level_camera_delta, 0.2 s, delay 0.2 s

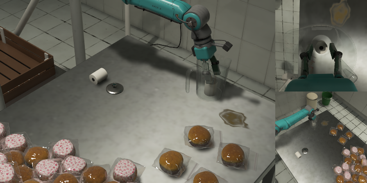R 274 1008 1338, 31 93 -20, -53 0 -85, 52. Camera 1093, 0 63 78, 100 0 0

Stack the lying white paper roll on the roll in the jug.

R498431500500499501500
